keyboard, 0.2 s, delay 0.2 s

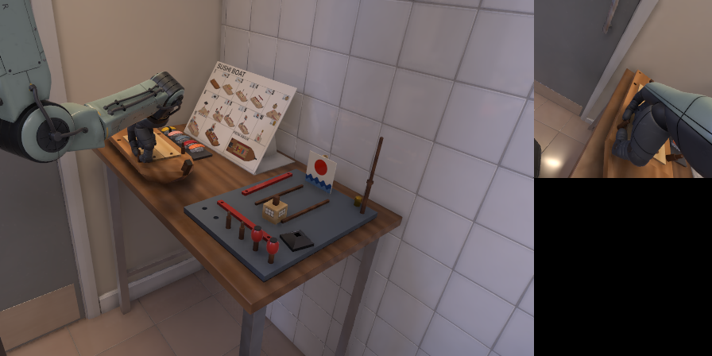R -320 475 961, -3 100 -3, -61 1 79, 11, tips 22 35 128, 23 76 131, 8 53 82, -13 51 73. Base. Camera 1372, 5 46 89, 100 -10 0

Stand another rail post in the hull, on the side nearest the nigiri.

> r9 x1 ring 0 -1 1
